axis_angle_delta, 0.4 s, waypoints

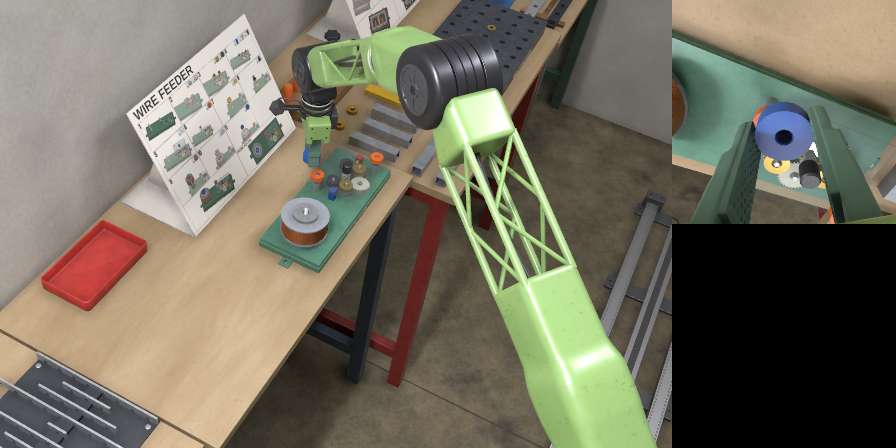R 1052 -98 103, 0 0 -100, 92 -39 0, 37. Base. Camera -82 691 1352, 55 -42 -72, -53 -84 9

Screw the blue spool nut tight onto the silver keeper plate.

position: -4.0 2.9 1.2; rotation: 0.00 0.00 1.00 32.9; gripper: 2.6
base: 0.0 0.0 0.0
